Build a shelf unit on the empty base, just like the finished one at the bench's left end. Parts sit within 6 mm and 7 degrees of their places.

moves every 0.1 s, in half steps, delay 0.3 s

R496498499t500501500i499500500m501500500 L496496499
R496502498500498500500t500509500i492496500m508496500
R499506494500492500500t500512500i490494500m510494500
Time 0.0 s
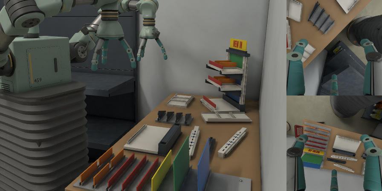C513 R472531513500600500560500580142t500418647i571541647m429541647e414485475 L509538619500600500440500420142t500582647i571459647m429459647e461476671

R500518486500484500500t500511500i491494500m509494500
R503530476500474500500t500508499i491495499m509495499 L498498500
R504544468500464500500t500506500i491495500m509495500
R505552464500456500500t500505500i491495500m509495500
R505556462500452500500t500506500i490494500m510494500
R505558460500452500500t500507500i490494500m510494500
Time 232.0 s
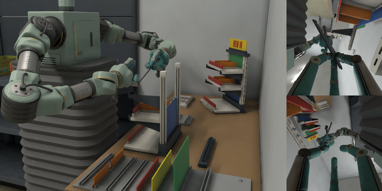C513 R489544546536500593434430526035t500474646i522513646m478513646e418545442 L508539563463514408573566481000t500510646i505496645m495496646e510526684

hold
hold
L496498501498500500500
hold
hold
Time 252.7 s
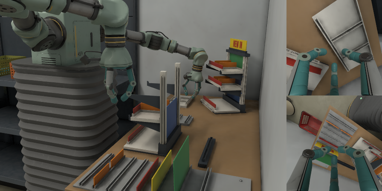C513 R481549467502600497536502593021t500481647i516510646m484509646e417475438 L575604681486599505408485536046t500531647i527485646m473485647e516523678

L496510499
hold
hold
hold
hold
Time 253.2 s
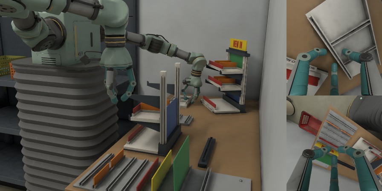C513 R481549467501600497536502593021t500481647i516510646m484509646e417475438 L575611681486599505408485536046t500531647i527485646m473485647e517527677

Lt500495500i496502500m505502500
hold
Lt500495500i496502500m505503500
Lt500495500i496502500m505503500
Lt500495500i496502500m505503500
Lt500494500i496502500m505503500
Lt500494500i496503500m505503500
Lt500494499i496503500m505503499
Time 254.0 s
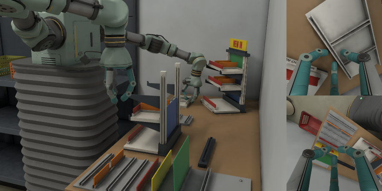C513 R481549467502600497536502593021t500481647i516510646m484509646e417475438 L574611681486599505408485536034t500526647i522487646m479488647e517527677

Lt500493499i496503500m505503499
Lt500494499i496502500m505503500
Lt500495500i496502500
Lt500495500i496502500m504502500
Lt500499500i496502500m505503500
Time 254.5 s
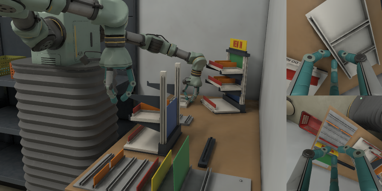C513 R480549467502600497536502593021t500481647i516510646m484509646e417475438 L574610681485599505408485536020t500519647i516491647m486492646e517527676

Lt500500499i496503500m505504499
Li495503500m506504499
Li495503500m506504499
Li495503500m505504499
Li495504499
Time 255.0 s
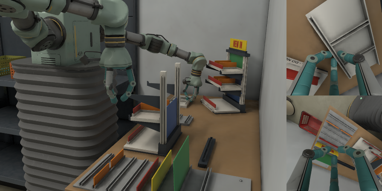C513 R480549467502600497536502593021t500481647i516510646m484509646e417475438 L575610681486599505408485536013t500518647i512493647m490493648e517527676

Lt500495498i494504496m507505496
Lt500486493i484510488m517511487
Lt500478489i475515479m526516478
Lt500476487i473517476m528518475
L496496499
L498488500
